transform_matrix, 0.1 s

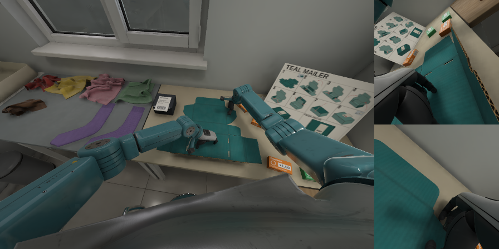R 578 -391 2, -16 9 -98, 86 -47 -19, 28, tips 16 17 107, 16 77 107, 6 44 75. L 375 -176 16, 0 -1 -100, -3 100 -1, 58, tips 15 5 124, 15 -94 126, 6 -44 71. Base. Head -13 56. Camera 121 -14 617, 55 -12 -82, -22 -98 0
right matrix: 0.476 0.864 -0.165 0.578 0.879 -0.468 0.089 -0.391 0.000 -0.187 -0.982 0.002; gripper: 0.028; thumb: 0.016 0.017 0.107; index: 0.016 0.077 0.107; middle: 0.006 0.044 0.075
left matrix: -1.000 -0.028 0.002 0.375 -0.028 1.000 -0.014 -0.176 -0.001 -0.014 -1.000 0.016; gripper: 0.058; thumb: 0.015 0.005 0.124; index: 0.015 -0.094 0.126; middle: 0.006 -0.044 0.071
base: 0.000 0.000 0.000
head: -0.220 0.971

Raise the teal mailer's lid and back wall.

right matrix: 0.476 0.864 -0.165 0.575 0.879 -0.468 0.089 -0.389 0.000 -0.188 -0.982 0.001; thumb: 0.016 0.016 0.106
left matrix: -1.000 -0.029 0.001 0.375 -0.029 1.000 0.000 -0.171 -0.001 0.000 -1.000 0.000; gripper: 0.044; thumb: 0.015 -0.002 0.125; index: 0.015 -0.092 0.126
